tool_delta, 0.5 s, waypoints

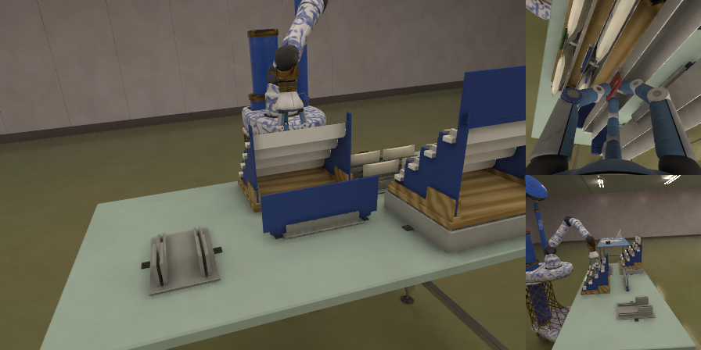R 69 314 1119, 0 99 -12, 28 -11 -95, 19, tips 0 -13 146, 17 10 147, -17 10 148. Base. Camera 492, -2 36 93, 100 7 0

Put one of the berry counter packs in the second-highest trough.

R500502488500500500513t500487501i506503500m494504499
